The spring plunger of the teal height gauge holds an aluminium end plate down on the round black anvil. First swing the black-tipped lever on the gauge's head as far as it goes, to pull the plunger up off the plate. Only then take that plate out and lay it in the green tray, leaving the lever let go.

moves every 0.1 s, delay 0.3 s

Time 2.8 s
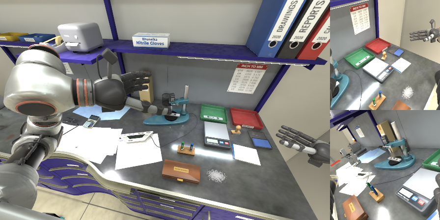C541 R628605329428507569566537565126t500425645i523574647m500574647r477574647e619629229 L492546323586529542542507410126t500576645i523426647m500426647r477426647e390590318

hold
B500501497
B500504488
B500509475
B500513462
B499517452
B499521443
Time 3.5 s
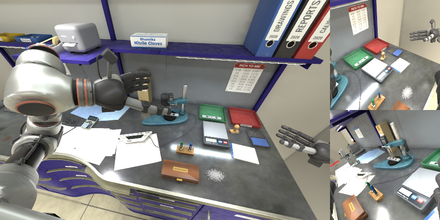C541 R628605329428507569566537565126t500425645i523574647m500574647r477574647e619629230 L492546323586529542542507410126t500576645i523426647m500426647r477426647e389590317

B498524435
B496526429
B494527425
B493527423
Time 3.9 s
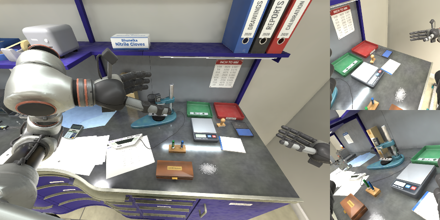C541 R628605329428507569566537565126t500425645i523574647m500574647r477574647e620629232 L492546323586529542542507410126t500576645i523426647m500426647r477426647e388590315

B492527424
B490525427
B489522432
B490519438
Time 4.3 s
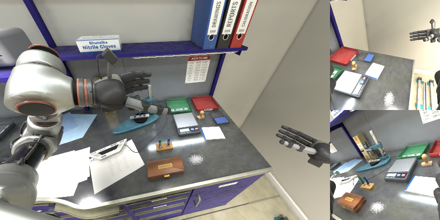C541 R628605329428507569566537565126t500425645i523574647m500574647r477574647e620630233 L492546323586529542542507410126t500576645i523426647m500426647r477426647e388590315

B490517446
B491513456
B494509468
B496505480
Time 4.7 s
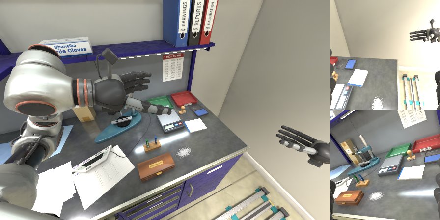C541 R628605329428507569566536565126t500425645i523574647m500574647r477574647e620630232 L492546323586529542542507410126t500576645i523426647m500426647r477426647e389590317

hold
hold
hold
hold
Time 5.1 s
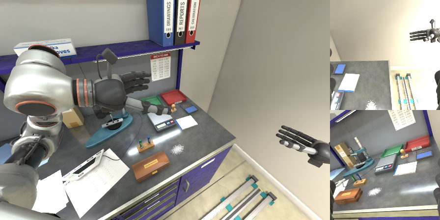C541 R628605329428507569566536565126t500425645i523574647m500574647r477574647e619630230 L492546323586529542542507410126t500576645i523426647m500426647r477426647e390590318

hold
hold
hold
hold
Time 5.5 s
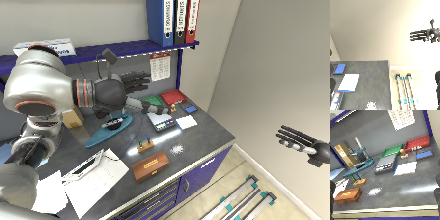C541 R628605329428507569566537565126t500425645i523574647m500574647r477574647e619629229 L492546323586529542542507410126t500576645i523426647m500426647r477426647e390590318

hold
L489508504495497497500t500494500i500506500m500506500r500506500
L476516507490495494500t500489500i500511500m500511500r500511500
L466521510486493492500t500488500i500512500m500512500r500512500
L461524512484491491500t500490500i500511500m500511500r500511500e471534445
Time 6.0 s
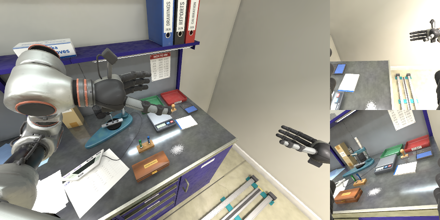C541 R628605329428507569566537565126t500425645i523574647m500574647r477574647e619629229 L492546323586529542542507410126t500576645i523426647m500426647r477426647e390590318

L458528514482489489500t500493500i500511500m500511500r500511500e479538438
L457530516480488488500t500494500i500511500m500511500r500511500e487539436
L457531517478488488500t500494500i500511500m500511500r500511500e496536439
L456531517478487487500t500493500i500511500m500511500r500511500e504532444
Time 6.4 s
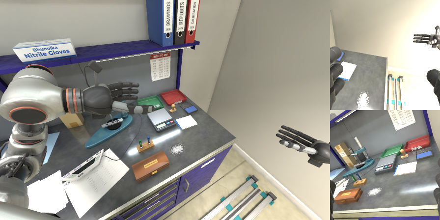C541 R628605329428507569566537565126t500425645i523574647m500574647r477574647e619629229 L479554327585528545551484415107t500564645i523439647m500439647r477439647e378602299

L455531517478486486500t500492499i500511500m500511500r500511500e508527450
L455531517477486486500t500491499i500511500m500511500r500511500e509522457
L456531517476485485500t500491500i500512500m500512500r500512500
L457530518476484485500t500490500i500512500m500512500r500512500
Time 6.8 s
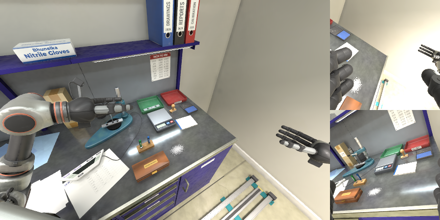C541 R628605329428507569566537565126t500425645i523574647m500574647r477574647e619629229 L460568334581528551558450436088t500557646i523452647m500452647r477452647e375618272

L458529518476484484500t500490500i500510500m500510500r500510500
L459529518476483484500t500490500i500505500m500505500r500505500
L461528518476483483500t500490500i500504500m500504500r500504500
L464525518477482483500t500488500
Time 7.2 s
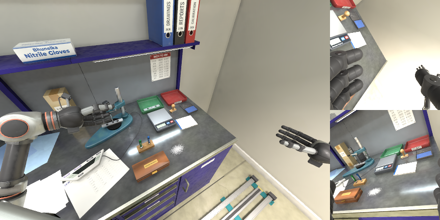C541 R628605329428507569566537565126t500425645i523574647m500574647r477574647e619629229 L440581342576529558553420472065t500548645i523465647m500465647r477465647e378626256

L466524517478482484500t500497499i500503499m500503499r500503499
L468523516478482484500t500488497i500507498m500507498r500507498
L470521516479481483500t500496500i500500499m500500499r500500499e501501499
L472519516479481483500t500492499i500502500m500502500r500502500e501501501
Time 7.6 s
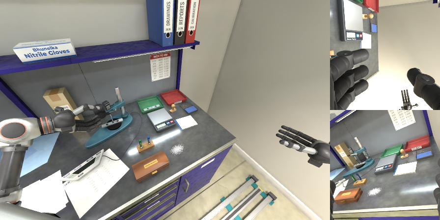C541 R628605329428507569566537565126t500425645i523574647m500574647r477574647e619629229 L423593350568533565532406514048t500537645i523471647m500471647r477471647e380627249

L475518515480480483500t500499501i500497501m500497501r500497501
L477517515480480483500
L479515515481479482500
L481513514481479482500
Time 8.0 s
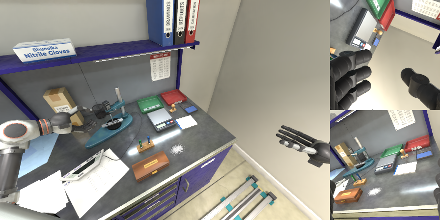C541 R628605329428507569566537565126t500425645i523574647m500574647r477574647e619629229 L409602357559539571499413549037t500529644i523474646m500474646r477474646e380627248

L484512514482478483500
L486511514483478483500
L488509513483477483500e501500513
L491507513484477483500e503501515
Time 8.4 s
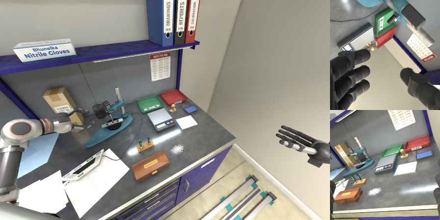C541 R628605329428507569566537565126t500425645i523574647m500574647r477574647e619629229 L400610364548546575460436565039t500529645i523473647m500473647r477473647e379626250

L494506512485477483500e503501516
L496504512486477484500e504501517
L498502510489479487500
L500501508491482489500
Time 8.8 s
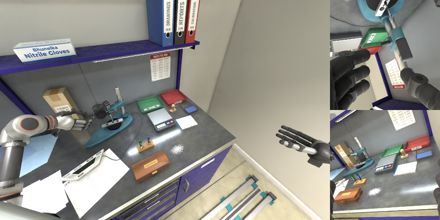C541 R628605329428507569566537565126t500425645i523574647m500574647r477574647e619629229 L394614370535555576426467558039t500529645i523473647m500473647r477473647e379626255

L501501506493486491500
L501500504495490494500
L501500502497495497500
hold
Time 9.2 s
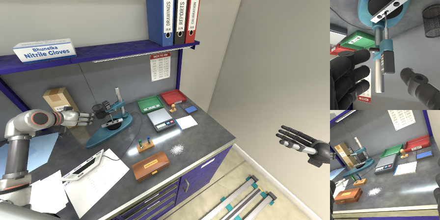C541 R628605329428507569566537565126t500425645i523574647m500574647r477574647e619629229 L393615374523562575407493535039t500529645i523473647m500473647r477473647e381627262

hold
hold
R500504500e500504500 L500504500e500505500
R500512500e500512500 L500511500e500512500
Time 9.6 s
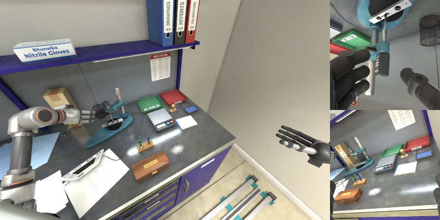C541 R628605329428507569566537565126t500425645i523574647m500574647r477574647e619629229 L393616375520564574403500526039t500529645i523473647m500473647r477473647e382627265

R500519500e500519500 L500519500e500519500
R500524500e499522500 L500524501e501522499
R500525500e499522500 L500526501e502523498
R500524500e499521500 L500524500e501522498
R500521500e500520500 L500520499e500521499
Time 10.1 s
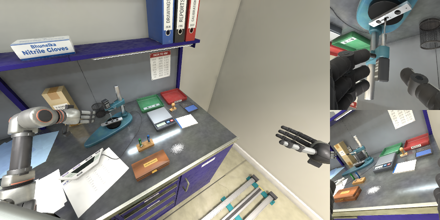C541 R628606329428507569566537565126t500425645i523574647m500574647r477574647e619630229 L393616375520564574404500526039t500529645i523473647m500473647r477473647e382627264

R500519500e501520500 L500519500e500520500
R500520500e501520500 L500520500e500520500
R500520501e500520500 L500520500e500520500
R500517500e501520501 L500518500e499519501
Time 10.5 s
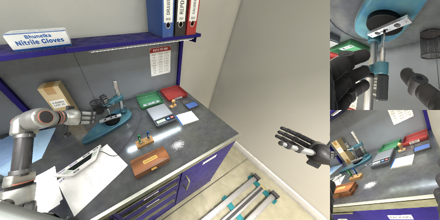C541 R628607329428507569566537565126t500425645i523574647m500574647r477574647e618630229 L393617375520564574404500526039t500529645i523473647m500473647r477473647e383627264

R500512500e502518501 L500512500e498516503
hold
hold
hold
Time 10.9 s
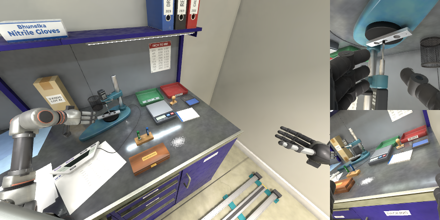C541 R628607329428507569566537565126t500425645i523574647m500574647r477574647e618630229 L393617375520564574404500526039t500529645i523473647m500473647r477473647e382627264

hold
hold
L503502510
L505502520500499500500
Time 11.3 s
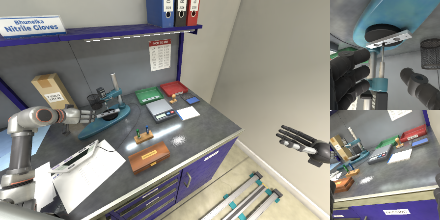C541 R628605329428507569566537565126t500425645i523574647m500574647r477574647e619629229 L393615375520564574404500526039t500529645i523473647m500473647r477473647e382627265

L506502525
L507502524
L507501523
L507497521
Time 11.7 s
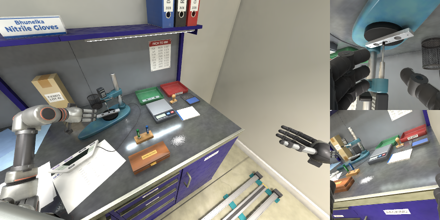C541 R628605329428507569566537565126t500425645i523574647m500574647r477574647e619629229 L394616380520564574403500526039t500529645i523473647m500473647r477473647e383626268

L505489515
L504481509
L504477507
L505478508
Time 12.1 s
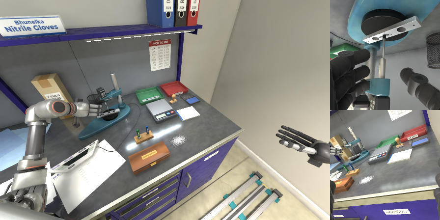C541 R628605329428507569566537565126t500425645i523574647m500574647r477574647e619629229 L397616390520564574403500526039t500529645i523473647m500473647r477473647e384624277

L506482509
L506486508
L505490506
L503493505
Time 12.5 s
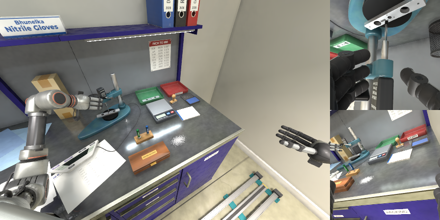C541 R628605329428507569566537565126t500425645i523574647m500574647r477574647e619629229 L399607394520564574403500526039t500529645i523473647m500473647r477472647e383620284

hold
hold
L494507490e500508489
L487516480
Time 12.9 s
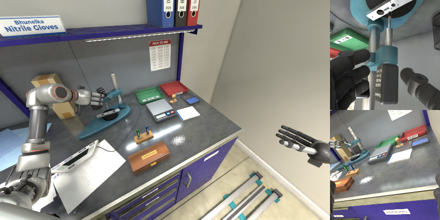C541 R628605329428507569566537565126t500425645i523574647m500574647r477574647e619629229 L401602396520564574403500526039t500529645i523473647m500473647r477472647e383617289

L482523478498503501500
L480525482496507503500
L483523493495511504500
L489519504493514505500
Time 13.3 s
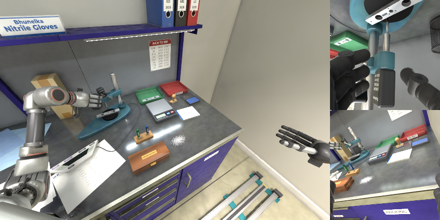C541 R628605329428507569566537565126t500425645i523574647m500574647r477574647e619629229 L398605392520564574403500526039t500529645i523473647m500473647r477472647e382620284

L492517509492515506500
L492516510492515506500
L491515509492515506500
L491515509492515506500
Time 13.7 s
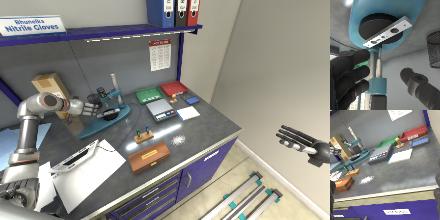C541 R628605329428507569566537565126t500425645i523574647m500574647r477574647e619629229 L392615389527571565409497540039t500529645i523473647m500473647r477472647e378618280

L491516509493515506500
L492516510493515506500
L492516510492515507500
L492515509492515507500
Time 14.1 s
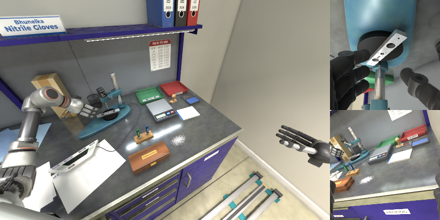C541 R628605329428507569566537565126t500425645i523574647m500574647r477574647e619629229 L388622392533580549421495561039t500529645i523473647m500473647r477472647e375609288

L493514508493513506500
L493513507494512505500
L495511506495510504500
L496508505496508504500
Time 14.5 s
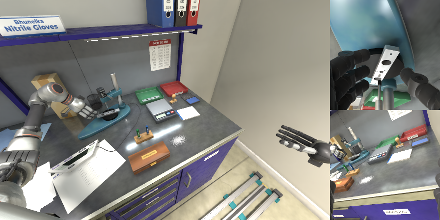C541 R628605329428507569566537565126t500425645i523574647m500574647r477574647e619629229 L385629396535588531438497578039t500529645i523473647m500473647r477472647e375601298

L498504503
hold
hold
L505506503500500500500
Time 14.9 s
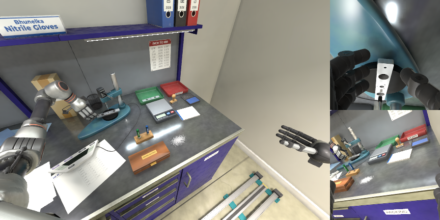C541 R628605329428507569566537565126t500425645i523574647m500574647r477574647e619629229 L382634399534592519451500587039t500529645i523473647m500473647r477472647e379594307

L510512506500501500500
L510514507
L508513505
L504507502
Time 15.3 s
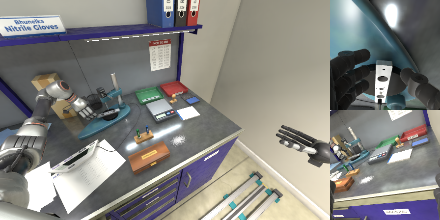C541 R628605329428507569566537565126t500425645i523574647m500574647r477574647e619629230 L383636399533593518452500588039t500529645i523473647m500473647r477472647e380594308

L501502500
hold
hold
Lt500497500i500503500m500503500r500503500
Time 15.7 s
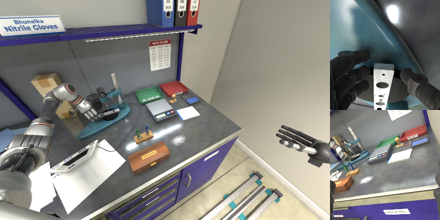C541 R628605329428507569566537565126t500425645i523574647m500574647r477574647e619629229 L386641401533593518453500588039t500529645i523473647m500473647r477472647e382595309

Lt500492500i500508500m500508500r500508500
Lt500488500i500512500m500512500r500512500
Lt500499500i500501500m500501500r500501500
Lt500495498i500502499m500502499r500503499
Lt500500499i500504500m500501500r500504500
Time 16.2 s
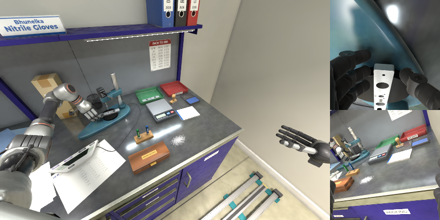C541 R628605329428507569566537565126t500425645i523574647m500574647r477574647e619629229 L386641401533593518453500588034t500527645i523475647m500475647r477475647e382595309

Lt500497500i500502500r500502500
Lt500494498i500503499m500504499r500503499
Lt500489497i500504498m500506498r500504498
hold
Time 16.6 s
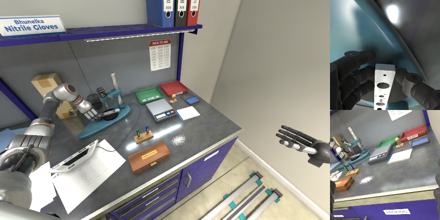C541 R628605329428507569566537565126t500425645i523574647m500574647r477574647e619629229 L386641401533593518453500588024t500521644i523481646m500480646r477481646e382595309

L499500500m500506498r500504499
L496500498m500508498
L492500495i500501500
L487501493m500510497
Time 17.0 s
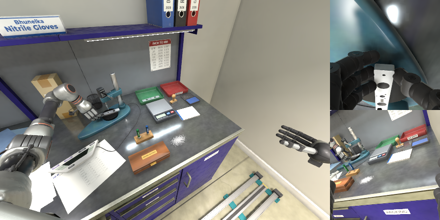C541 R628605329428507569566537565126t500425645i523574647m500574647r477574647e619629229 L386641401533593518453500588021t500518644i523485645m500480647r477483646e382595309

L484501492
L486501493
L489501494e497501496
L493500496e500502498
